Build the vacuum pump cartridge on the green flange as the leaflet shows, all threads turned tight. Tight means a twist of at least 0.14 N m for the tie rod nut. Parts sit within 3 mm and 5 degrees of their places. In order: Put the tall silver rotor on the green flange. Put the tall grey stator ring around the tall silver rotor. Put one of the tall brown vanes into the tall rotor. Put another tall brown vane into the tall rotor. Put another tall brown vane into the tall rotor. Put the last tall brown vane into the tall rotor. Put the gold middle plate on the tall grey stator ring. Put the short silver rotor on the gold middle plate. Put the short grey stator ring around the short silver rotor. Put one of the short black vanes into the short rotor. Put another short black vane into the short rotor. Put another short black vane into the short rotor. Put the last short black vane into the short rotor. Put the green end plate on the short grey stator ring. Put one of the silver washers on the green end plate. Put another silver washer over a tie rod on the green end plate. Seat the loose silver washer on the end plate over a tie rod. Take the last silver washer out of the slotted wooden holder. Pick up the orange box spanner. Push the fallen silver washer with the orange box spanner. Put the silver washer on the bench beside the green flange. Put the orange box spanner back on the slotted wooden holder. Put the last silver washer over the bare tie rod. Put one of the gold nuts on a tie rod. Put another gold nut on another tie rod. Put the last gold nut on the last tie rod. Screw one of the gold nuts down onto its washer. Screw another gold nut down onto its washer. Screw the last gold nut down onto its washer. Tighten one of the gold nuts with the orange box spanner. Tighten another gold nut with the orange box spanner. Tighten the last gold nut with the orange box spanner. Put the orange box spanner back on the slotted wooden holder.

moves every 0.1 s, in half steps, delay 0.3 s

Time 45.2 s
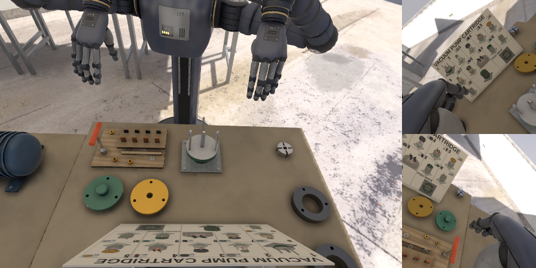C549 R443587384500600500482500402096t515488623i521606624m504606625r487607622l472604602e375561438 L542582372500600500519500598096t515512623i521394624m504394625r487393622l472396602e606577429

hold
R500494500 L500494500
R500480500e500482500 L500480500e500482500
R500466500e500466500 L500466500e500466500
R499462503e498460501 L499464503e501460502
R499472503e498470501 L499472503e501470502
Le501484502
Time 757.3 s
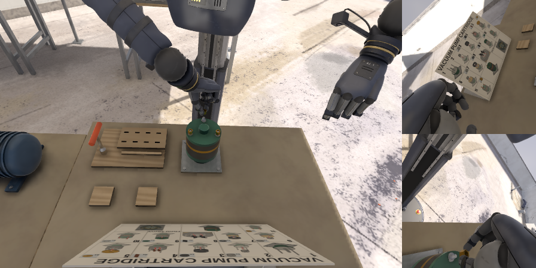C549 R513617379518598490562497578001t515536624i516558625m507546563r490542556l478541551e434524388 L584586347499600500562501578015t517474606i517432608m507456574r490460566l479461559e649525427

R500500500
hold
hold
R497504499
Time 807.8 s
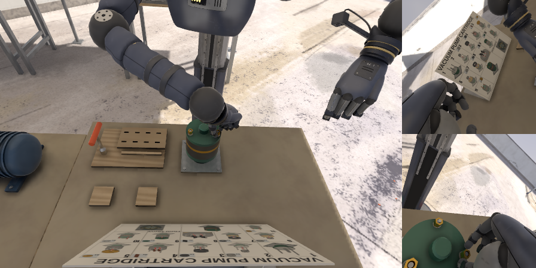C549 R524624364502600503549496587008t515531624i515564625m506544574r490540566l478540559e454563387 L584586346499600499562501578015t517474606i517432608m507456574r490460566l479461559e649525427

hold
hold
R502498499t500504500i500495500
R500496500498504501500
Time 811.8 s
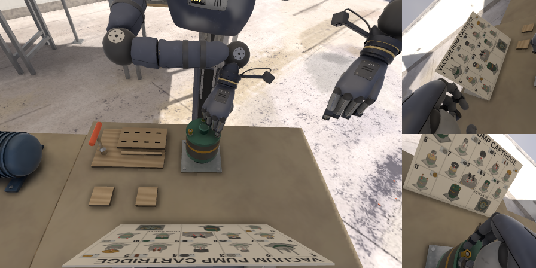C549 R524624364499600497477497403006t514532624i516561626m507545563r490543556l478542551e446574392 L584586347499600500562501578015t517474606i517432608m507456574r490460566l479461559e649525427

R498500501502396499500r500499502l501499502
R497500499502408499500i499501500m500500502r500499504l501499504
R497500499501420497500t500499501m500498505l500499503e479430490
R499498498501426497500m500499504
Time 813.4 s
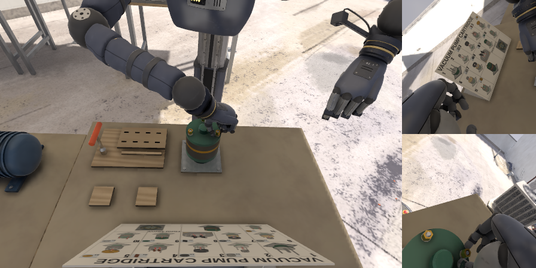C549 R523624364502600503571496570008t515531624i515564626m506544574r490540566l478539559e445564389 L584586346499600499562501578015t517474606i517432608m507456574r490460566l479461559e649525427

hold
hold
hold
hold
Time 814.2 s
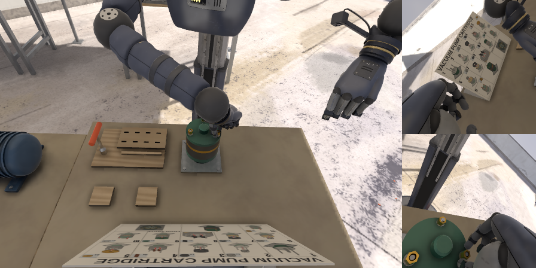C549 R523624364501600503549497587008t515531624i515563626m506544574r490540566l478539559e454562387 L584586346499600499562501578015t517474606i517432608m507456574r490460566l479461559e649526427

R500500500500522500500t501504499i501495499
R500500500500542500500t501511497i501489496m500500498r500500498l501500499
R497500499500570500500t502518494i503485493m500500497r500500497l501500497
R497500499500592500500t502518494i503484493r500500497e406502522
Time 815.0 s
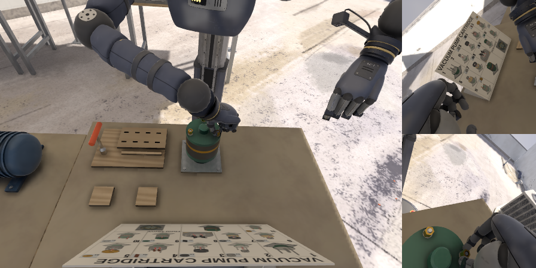C549 R523624364502600502591498541000t514536624i517558626m506544571r490540563l479540556e434563391 L584586346499600500562501578015t517474606i517432608m507456574r490460566l479461559e649525427

R500500500500568500500e473506514
R501500502500570500500i502482493m500500497r500501498l500501498e481562530
R501500502500576500500e494582533
R500500500498582501500t504517494m500500497r499501498l500501498
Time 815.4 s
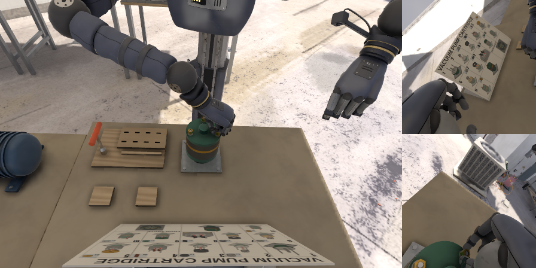C549 R523624364502600500598498483000t515536624i517558626m506544568r490540559l479540554e425560394 L584586347499600499562501578015t517474606i517432608m507456574r490460566l479461559e649525427

R500500500498592501500
R502500499498600501500
R502500499498606501500m500501498r500502499l500500499
R500500500498606501500e593552502
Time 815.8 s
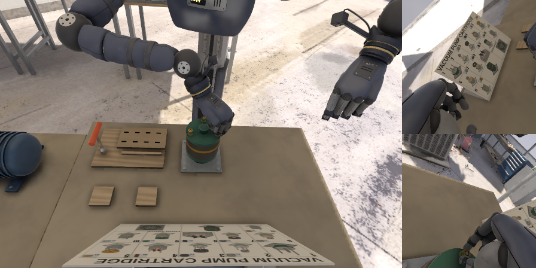C549 R524624364502600498565497424000t515536624i516558626m506544564r490541557l479541551e427576399 L584586347499600500562501578015t517474606i517432608m507456574r490460566l479461559e649525427

R503500501500606500500
R503500501501606502500e605516491
R501500502502592503500e590488480
R504500502501574504500e567442457
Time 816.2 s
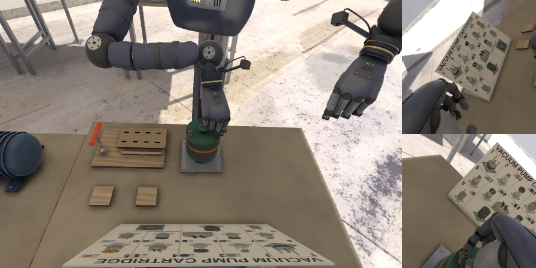C549 R524624364501600497492497400001t515535624i516557625m506545562r490543556l478541551e445588401 L584586347499600499562501578015t517474606i517432608m507456574r490460566l479461559e649525427

R501498502499548503500e541430453
R498498501501520502500
hold
hold
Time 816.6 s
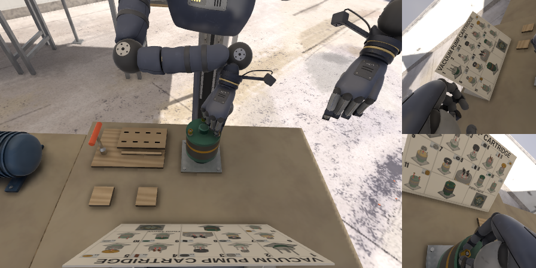C549 R524624364499600497443497418001t514535624i516558626m506545562r490543556l478541550e459579394 L584586346499600500562501578015t517474606i517432608m507456574r490460566l479461559e649525426

Rt503516495i503484494
R501500502501494502500t501507498i501493498
R501500502500478500500t499500500i500501500
R500500500500458500500t500498500i500502500e462478490
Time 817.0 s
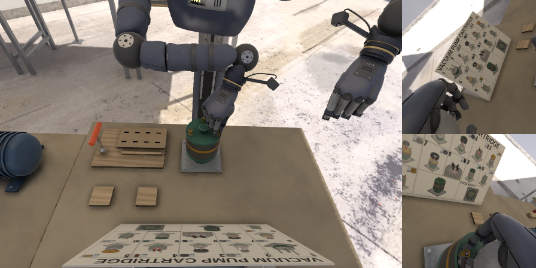C549 R524624364499600497439497421001t515535624i516558626m506545562r490543556l478541550e460578393 L584586347499600499562501578015t517474606i517432608m507456574r490460566l479461559e649526427

R498500501500430500500t500497500i500502500e436484498
R497500499500408500500t500496500i500503500
R498500501500398500500
R497500499500396500500t500499500
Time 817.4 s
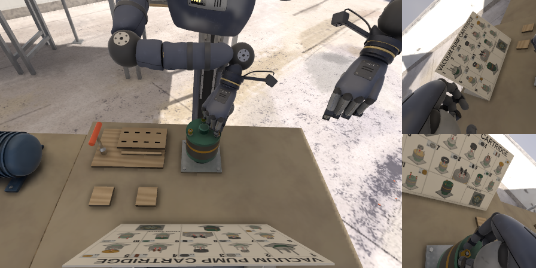C549 R524624364499600497460497409004t515534624i516561626m506545562r490543556l478541550e451576392 L584586347499600499562501578015t517474606i517432608m507456574r490460566l479461559e649525427

R497500499502396499500m500500502r500499501l500499501e412446506
R498500501502398499500r500497503l500499503
R498500501502406499500m500499507r500498506l501498506
R497500499502416499500t500499500m500497506r500499504e476426490
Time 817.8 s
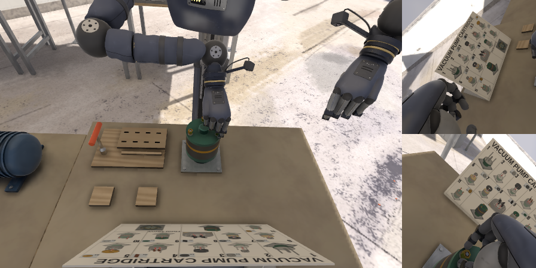C549 R524624364500600497534497406008t515531624i516563626m506545562r490543556l478541550e432566393 L584586347499600499562501578015t517474606i517432608m507456574r490460566l479461559e649525427

R499498498501426497500m500499507r500500503
R501498497501438497500m500501504r500500502l500500502
R499498496502446499500m500501504r500500502
R499498496500448500500r500500502l500500502e506506498
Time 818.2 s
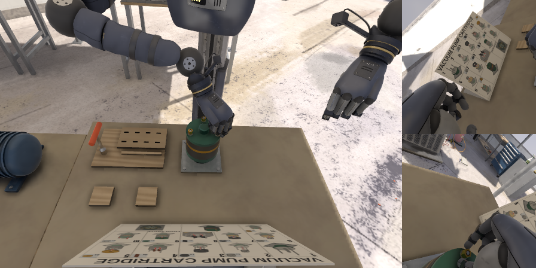C549 R523624364502600499586498449008t515531624i516563626m507543569r490540561l479539556e426551391 L584586347499600500562501578015t517474606i517432608m507456574r490460566l479461559e649525427

R499500498500444500500r500500502e501562509
R498502501500436500500r500500502l500500502e512594514
R498500501500428500500r500500502e529590511
R498500501500418500500e555562499
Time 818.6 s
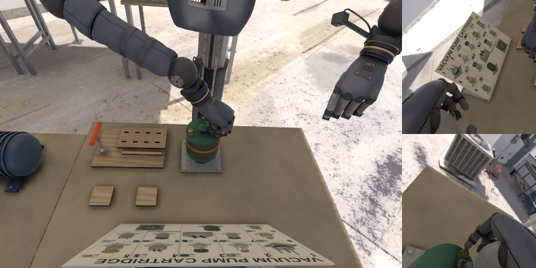C549 R524624364502600500599498489009t515530624i516563626m507544574r490540564l478539558e428552391 L584586347499600499562501578015t517474606i517432608m507456574r490460566l479461559e649525427

R501500502500406500500
R503500501500406500500
R501500502500416500500
R498498501500442500500
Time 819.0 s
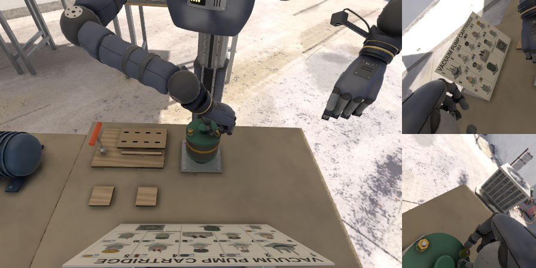C549 R523624364503600501590497544009t515530624i516564626m507544574r490540566l478539560e439566390 L583586347499600499562501578015t517474606i517432608m507456574r490460566l479461559e649525427

hold
hold
hold
hold
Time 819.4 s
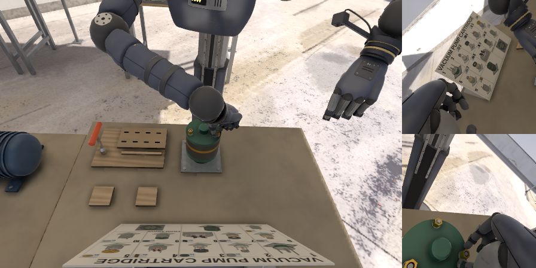C549 R524624364502600503555496583009t515530624i516564626m507544574r490540566l478539560e452565388 L584586346499600500562501578015t517474606i517432608m507456574r490460566l479461559e649525427

hold
Rt500505500i500493499
R500500500500502500500
R500500500500504500500t500505500i501493500
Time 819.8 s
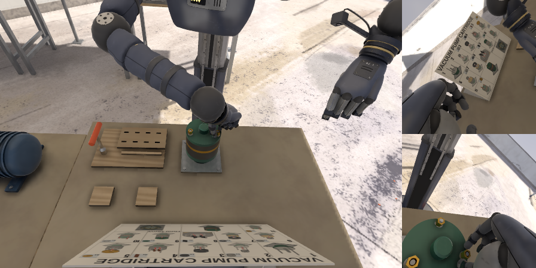C549 R523624364502600503555496583009t515530624i516564626m507544574r490540566l478539560e452565388 L584586347499600499562501578015t517474606i517432608m507456574r490460566l479461559e649525427

R498500501500508500500i500499500
R498500501500522500500t500506498i501493497r500500499l501500499e475498502
R499502498500542500500t501512496i502487495m500500497r500500497l501500497
R499500498498570501500t502517494i503483493
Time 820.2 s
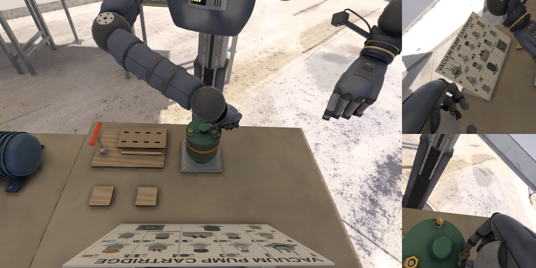C549 R523624364502600503558497581003t515534625i516559626m507544574r490540566l478539560e451565388 L584586347499600499562501578015t517474606i517432608m507456574r490460566l479461559e649525427

R497500499498590501500m500500497r500500497l501500497e411502522
R497500499499592498500m500500497r500500497l501500497
R499500498499586498500t503515495m500500497r500500497
R499500498500582500500m500500497r500500497l500500498
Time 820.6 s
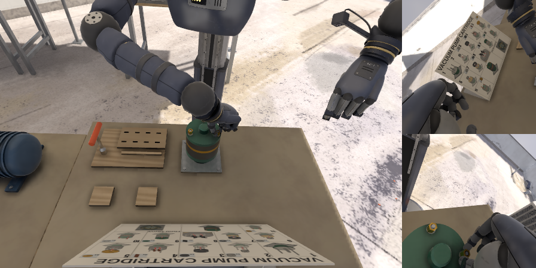C549 R523624364502600501589498545000t514535624i516558625m507544571r490540563l479539557e437566391 L584586347499600500562501578015t517474606i517432608m507456574r490460566l479461559e649525427

R499500498500576500500m500500497r500500497l500500498e464494515
R498500501500574500500e477530523
R498500501499576498500m500500497r500501498l500501498
R500500500499578498500
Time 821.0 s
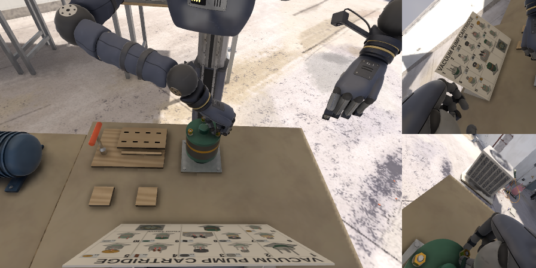C549 R524624364502600500599498485001t515535624i516558625m507544567r490540559l479539554e425564395 L584586347499600499562501578015t517474606i517432608m507456574r490460566l479461559e649525427

R500500500500582500500m500500497
R500500500500592500500m500501498r499501499l500501499
R502500499498600501500
R502500499498602501500
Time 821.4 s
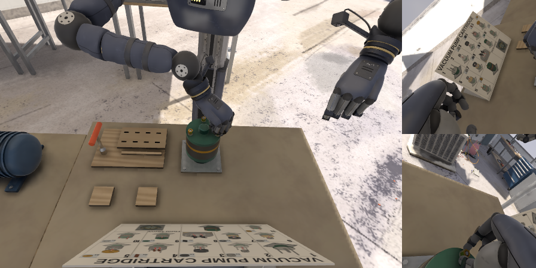C549 R524624364503600499579497438001t515535624i516558625m507544565r491541557l479540552e425574399 L584586347499600500562501578015t517474606i517432608m507456574r490460566l479461559e649525427

R500500500499604503500r500502499l500501499e595548501
R502500499501604502500
R503500501501600502500e600508488
R502500503499586503500e580474472
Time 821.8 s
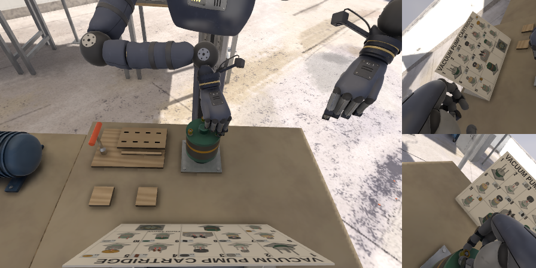C549 R524624364502600497516497401001t515535624i516558625m507545563r490541557l478541551e441587401 L584586347499600499562501578015t517474606i517432608m507456574r490460566l479461559e649525426

R502500503499568503500e560434452
R501500502501542502500e533432456
hold
hold
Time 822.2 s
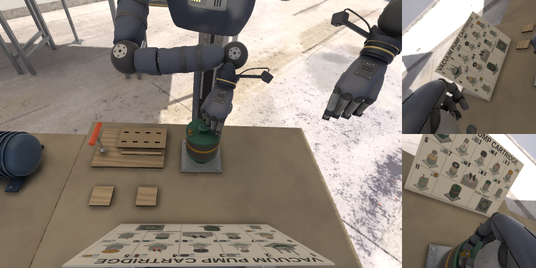C549 R524624364500600497445497417001t514535624i516558625m507545563r490543556l478542550e458583396 L584586346499600499562501578015t517474606i517432608m507456574r490460566l479461559e649525426

R498498501501500502500
hold
R501500502t503513495i503486495
Rt501506498i501494498
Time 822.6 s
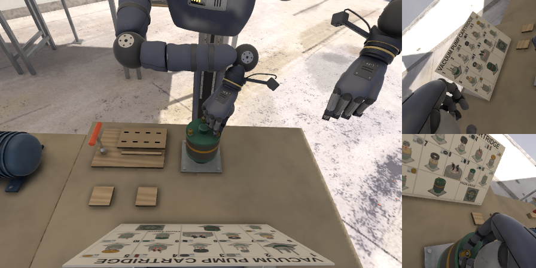C549 R524624364499600497439497421001t515535624i516558625m507545563r490543556l478542550e460578393 L584586347499600500562501578015t517474606i517432608m507456574r490460566l479461559e649525427

R500500500500496500500t500499500i499500500
R500500500500480500500t500498500i499502500
R500500500500462500500t500497500i500503500
R498500501502436499500t500497500e440486497
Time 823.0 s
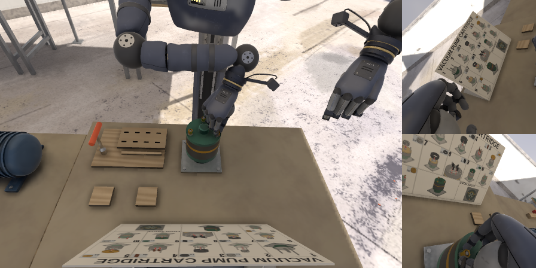C549 R524624364498600497439497421002t515535624i516559625m507545563r490543556l478542550e460578393 L584586347499600499562501578015t517474606i517432608m507456574r490460566l479461559e649525427

R497500499502412499500i500502500
R497500499500398500500
R497498499500394500500m500500503r500499502l500499501
R498498501500394500500m500499507r500498506l501498505
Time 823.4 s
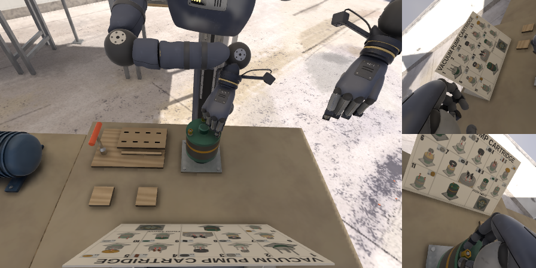C549 R524624364500600497482497402007t515531624i516562625m507545563r490543556l478542550e447575392 L584586347499600499562501578015t517474606i517432608m507456574r490460566l479461559e649525427

R498500501502396499500i499501500m500499504r500499504l500498504e426440505
R498500501502404499500m499499506r500497504l501499506
R499498498501416497500m499499505r500498504
R499498498501424497500m500500505l501499504e493422486
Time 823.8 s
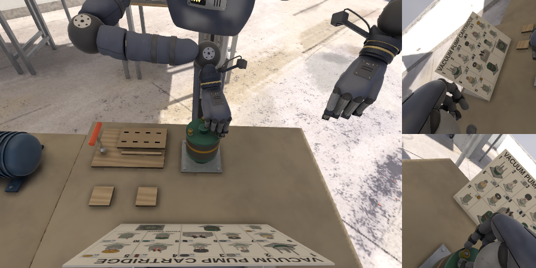C549 R524624364500600498550498413008t515531624i516563626m507544568r490541560l478540553e429564393 L584586347499600499562501578015t517474606i517432608m507456574r490460566l479461559e649525427

R498498497502434499500m500500502l500500502
R499498496502444499500m500500501r500501502l500500501
R499500496502450499500m500500501e508504497
R501500497500446500500e498554508
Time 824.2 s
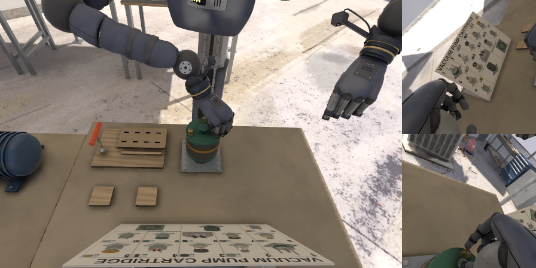C549 R523624364502600499591498459008t515531624i515564626m506543573r490539564l479539559e427548390 L584586347499600499562501578015t517474606i517432608m507456574r490460566l479461559e649525427

R500500500500436500500e509588513
R498500501500426500500e528584510
R498500501500416500500
R501500502500406500500
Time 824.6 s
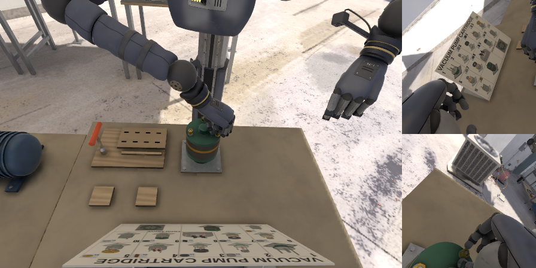C549 R524624364502600500600498506008t515531624i515564626m507543574r490540566l479539559e429557391 L584586347499600499562501578015t517474606i517432608m507456574r490460566l479461559e649526427

R503500501500404500500
R502500499500414500500
R500500500500436500500
R498498501500468500500
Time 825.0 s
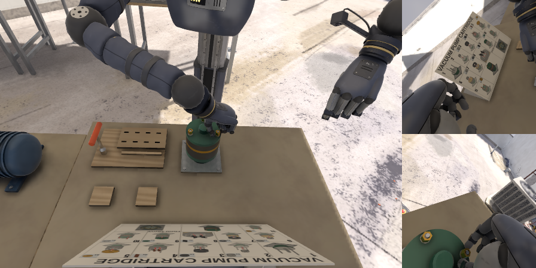C549 R523624364502600502580497560008t515531624i515564626m507543574r490540566l479539559e444564389 L584586347499600499562501578015t517474606i517432608m507456574r490460566l479461559e649525427

hold
hold
hold
hold
